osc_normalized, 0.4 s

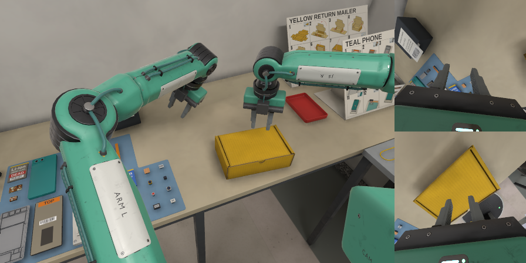R 606 -44 147, -2 -4 -100, -41 -91 5, 34. L 717 208 154, 17 38 -91, -60 -70 -40, 45. Base. Camera 63 209 687, 71 -7 -70, -13 -99 -3

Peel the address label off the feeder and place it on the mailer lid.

[0.166, 0.019, 0.052, 0.062, -0.012, 0.707, 0.46, 0.075, 0.593, 0.076, 0.185, -0.328, -0.651, 0.38, 0.000, 0.000, 0.000]
